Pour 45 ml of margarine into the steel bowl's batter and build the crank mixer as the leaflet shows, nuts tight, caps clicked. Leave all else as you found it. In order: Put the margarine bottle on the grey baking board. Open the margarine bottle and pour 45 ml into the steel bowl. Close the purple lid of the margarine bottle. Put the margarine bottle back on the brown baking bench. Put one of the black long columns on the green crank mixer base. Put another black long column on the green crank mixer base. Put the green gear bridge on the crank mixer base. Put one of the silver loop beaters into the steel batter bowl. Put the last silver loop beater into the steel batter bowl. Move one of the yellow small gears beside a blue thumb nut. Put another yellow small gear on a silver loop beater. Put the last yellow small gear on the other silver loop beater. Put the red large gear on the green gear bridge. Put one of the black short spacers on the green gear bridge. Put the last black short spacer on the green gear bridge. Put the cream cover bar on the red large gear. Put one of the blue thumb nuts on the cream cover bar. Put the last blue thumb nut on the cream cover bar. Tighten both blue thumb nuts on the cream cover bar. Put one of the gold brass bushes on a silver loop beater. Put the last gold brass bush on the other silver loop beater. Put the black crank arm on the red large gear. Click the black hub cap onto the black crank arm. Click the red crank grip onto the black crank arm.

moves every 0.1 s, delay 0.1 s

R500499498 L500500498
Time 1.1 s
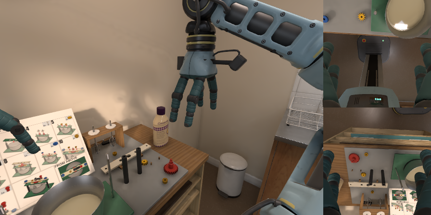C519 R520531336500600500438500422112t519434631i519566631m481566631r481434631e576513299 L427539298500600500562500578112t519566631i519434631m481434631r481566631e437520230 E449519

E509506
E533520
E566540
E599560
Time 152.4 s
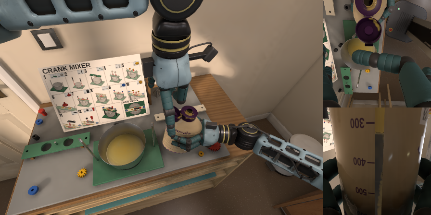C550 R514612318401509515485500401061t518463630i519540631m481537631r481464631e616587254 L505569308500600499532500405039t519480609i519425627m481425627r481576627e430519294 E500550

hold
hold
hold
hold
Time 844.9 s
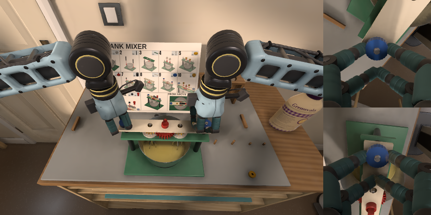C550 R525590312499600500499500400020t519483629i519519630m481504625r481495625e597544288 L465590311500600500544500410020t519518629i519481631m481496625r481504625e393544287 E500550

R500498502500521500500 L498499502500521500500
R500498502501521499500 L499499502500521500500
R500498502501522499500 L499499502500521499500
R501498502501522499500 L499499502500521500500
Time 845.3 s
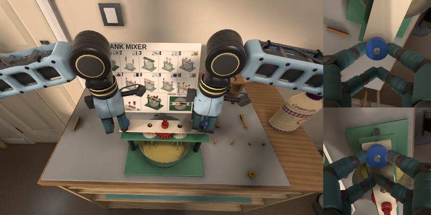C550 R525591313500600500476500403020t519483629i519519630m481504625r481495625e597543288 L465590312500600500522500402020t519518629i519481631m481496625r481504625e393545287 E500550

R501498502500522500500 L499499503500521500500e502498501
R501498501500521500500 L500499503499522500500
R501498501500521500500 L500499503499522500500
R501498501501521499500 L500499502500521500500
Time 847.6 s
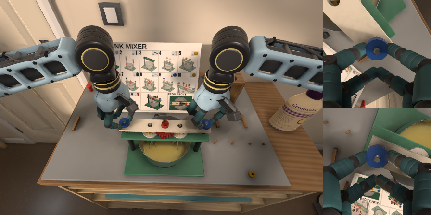C550 R528590316499600501404500472020t518482629i519519630m481504625r481495625e599542287 L466590316500600500426500432020t519518629i519481631m481496625r481504625e395546289 E500550

R502498500500521499500 L503499501500521500500
R502498499500521499500e501496499 L503499501500521500500
R502498499500522500500 L503499501500521500500
R503498498500522500500 L503499501500521500500i500553447
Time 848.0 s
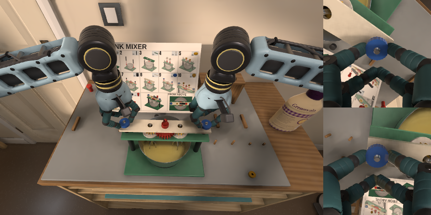C550 R529590316500600501400500498020t520482629i519518630m481504625r481495625e600541286 L467590317500600501411500454020t519518629i519481631m481496625r481504625e396546290 E500550

R502498498499522500500 L503499500500521501500
R502498498499522500500 L503499500500521501500
R502498497500522500500 L503499500500521501500
R502498497500522500500 L503499500500521500500
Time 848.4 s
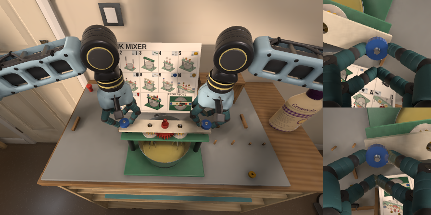C550 R530590316500600500402500522020t520482629i519518630m481504625r481495625e600541285 L468590317500600501403500476020t519518629i519481631m481496625r481504625e397547290 E500550

R502498497500521499500 L503499500500521500500
R502498497499521499500 L504499499500521500500
R502498497499522500500e501496499 L504499499500521501500e506497502
R501498496500522500500 L504499499500521501500
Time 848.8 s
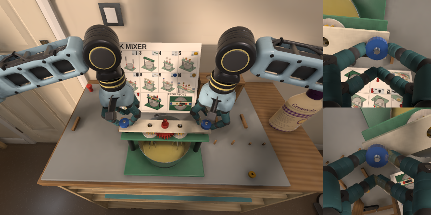C550 R531590316500600500411500546020t520482630i519518630m481504625r481495625e601541285 L469590318500600500400500502020t519518629i519481631m481496625r481504625e398547291 E500550

R501498496500522500500 L503499498500522500500
R501498496500522500500 L503499498500522500500
R501498496499522500500 L503499498500521500500
R501498496499522500500 L503498498500521501500
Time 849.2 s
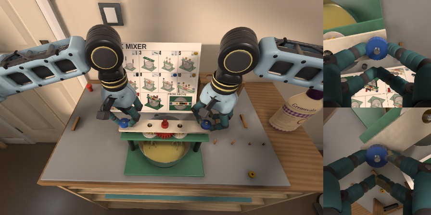C550 R532590315500600501427500568020t520482629i519518630m481504625r481495625e602540284 L470590317501600500404500529020t519518629i519481631m481496625r481504625e399547291 E500550

R500498496500522500500 L503498497500521501500
R500498495500522500500 L503499497500522501500
R500498495500522500500 L503499497500522500500
R500498495499522500500e500495499 L503498497500522500500
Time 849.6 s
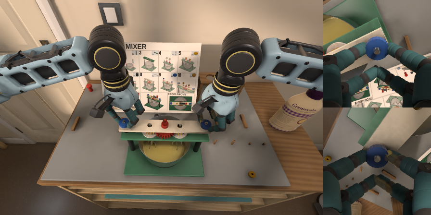C550 R533590314500600501450500587020t519482629i519518630m481504625r481495625e603540283 L472590317500600500417500556020t519518629i519481631m481496625r481504625e400547292 E500550

R500498496499523500500 L503498497500521500500
R500498495500523500500 L502498496501521500500
R499498496500521500500 L502498496501520500500
R499498497500515500500t499539475i500448447 L501498497500515500500
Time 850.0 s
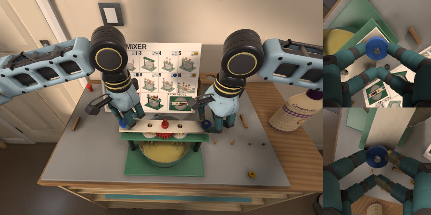C550 R534590313501600500474500596020t519482629i519518630m481504625r481495625e603539282 L473590316501600500434500575020t519518629i519481631m481496625r481504625e400548292 E500550

hold
hold
hold
hold
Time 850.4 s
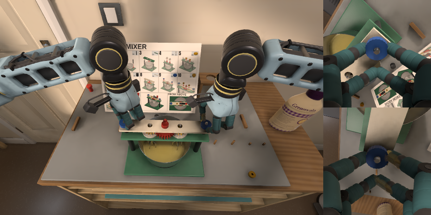C550 R533590312501600500478500597020t517482630i519518630m481504625r481495625e603539282 L473590316501600500437501577020t519518629i519481631m481496625r481504625e401548293 E500550

hold
hold
Lt499461474i500553446r500462461
L499497498
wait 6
R500498498500508501500 L500497498500506501500
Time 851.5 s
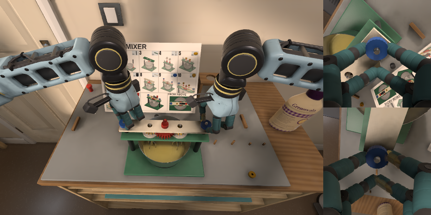C550 R533590312501600500478500598020t517482630i519518630m481504625r481495625e603539282 L473590316501600500436501577020t519518629i519481631m481496625r481504625e400548292 E500550

R500498497500515501500t502539475i499448447 L501497497500512501500
R500498496500520500500i499448447 L501497496501517501500
R499498496500522500500i499448447 L501497496501518501500e502495501
R499498495500522500500i498448447 L501497496500518500500
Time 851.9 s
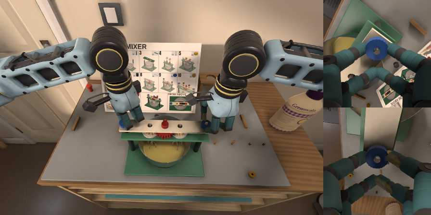C550 R534590312501600500495500600020t518482630i519518630m481504625r481495625e604539282 L473590315500600500448500585020t519518629i519481631m481496625r481504625e401548293 E500550

R499498495500523500500i498448447 L501497496500518500500
R498498496500523500500i498448446 L500497496500518500500
R498498496500523500500i498448446 L500498496500518501500
R498498496500522501500i498448446 L500498496500518501500
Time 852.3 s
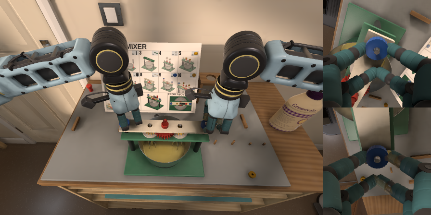C550 R533590310501600500525500597020t518482630i519518630m481504625r481495625e604539282 L474590314501600500470500596020t519518629i519481631m481496625r481504625e401548292 E500550

R498498496500522501500i498448446e500496499 L500497496500518501500
R498498496500523500500i498448446 L500497496500518500500
R498498496500522500500i498448446 L500498496501517500500
R498498496501518500500i498448446 L500498496501514500500
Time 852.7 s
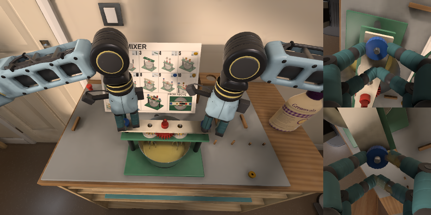C550 R533590309500600499548500588020t517482630i519518630m481504625r481495625e603538282 L474590314501600500491500600020t519517629i519481631m481496625r481504625e401548293 E500550

R499498497501514500500i498448446 L499498497501511501500
R499498497500511500500i498448446 L499497497500508501500
R499498497500509500500i498448446 L499497497500507501500
R499498498500509500500i498448446 L499498497500507500500
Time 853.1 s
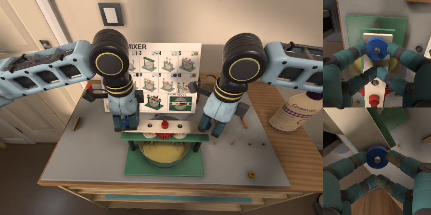C550 R532590309500600500558500581021t517482630i519519630m481504625r481495625e603538282 L474590313500600500501500600020t519518629i519481631m481496625r481504625e401548293 E500550

R499498497500509500500i498448446 L500498497501507500500
R499498497500510500500i498448446 L499497497501507500500
R499498497500510500500i498448446 L499497497500507500500
R499498497500510500500i498448446 L499498497500507501500
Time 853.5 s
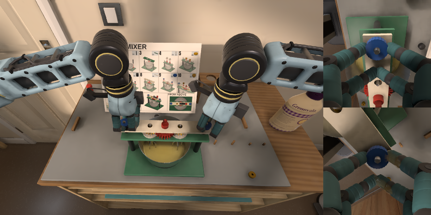C550 R532590309500600499566500575018t519484629i519518630m481504625r481495625e603537282 L474590313501600500509500600020t519517629i519481631m481496625r481504625e401549292 E500550

R501498495500509500500t499538473i500449451 L500498497501507501500
R502498495501508500500 L500498497501507501500
R502498495500508500500 L500497497501508500500
R502498494500512500500 L500497497501511500500
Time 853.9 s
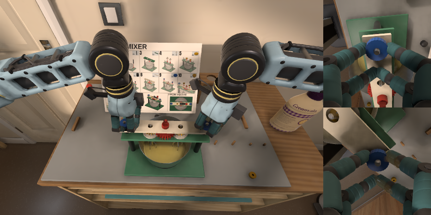C550 R531590308500600500573500569017t519485629i519518630m481504625r481495625e603537281 L474590312501600500515500599020t519517629i519481631m481496625r481504625e401549292 E500550

R501498494500517500500 L500498496501515501500
R501498493500521500500 L500498495501518501500
R501498493500521500500e500495499 L500498495500518501500
R502498493500515500500 L500497496500513500500
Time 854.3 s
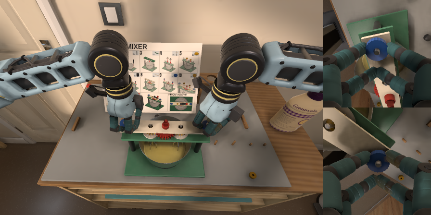C550 R531590308500600500587500550017t518485629i519518630m481504625r481495625e603537282 L474590311501600500533500594020t520517629i519481631m481496625r481504625e401549292 E500550

hold
Rt499528480i500460459m500462462r500539462 L499498497501504501500
R504498492i500462461
Rt499493506i500509506m500509507r500492506
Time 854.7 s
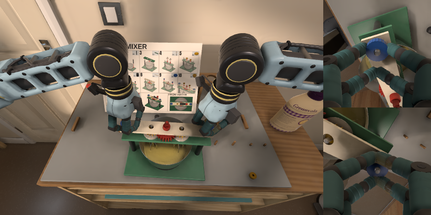C550 R530590308500600500590500544000t519494625i519504625m481504625r481495625e603536281 L474590310501600499539500592020t519518630i519482631m481496625r481504625e401549291 E500550

Rt499504500i500489495m500490496r500511496
Rt499519488i500470476m500471478r500532477
Rt500527481i500464466m500464467r500539465
Rt500521486i500469474m500470475r500533473
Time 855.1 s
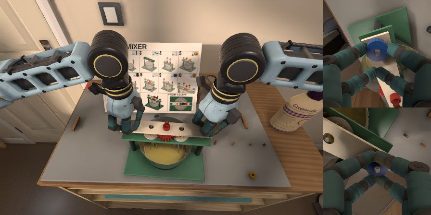C550 R530590307500600500590500544000t519492628i519503627m481503627r481494628e603536281 L474590311501600500539500592020t519518630i519482631m481496625r481504625e401549292 E500550

Rt500518490i500474481m500475482r500529480
Rt499513494i500480488m500482489r500523487
Rt499510496i500484491m500485492r500519490
Rt499508497i500487493m500488494r500516492
